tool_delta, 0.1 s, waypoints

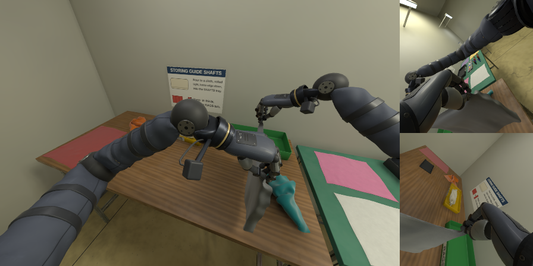R 251 263 485, -9 95 29, -76 -26 59, 0, tips 8 47 123, 20 46 124, 2 53 127, -12 47 122, -28 49 109. L 149 262 207, 40 91 7, -90 37 24, 0, tips 14 -47 121, 21 -59 126, 3 -53 125, -13 -49 122, -28 -52 110. Base. Head 0 34. Camera 1386, 0 56 83, 100 0 0

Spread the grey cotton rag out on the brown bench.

R516516543500499503500t511530484i500486493m504487493r500500500l500501500 L502540527500500500500t504479488i499519493m502508496r500499500 B499500500 E500500
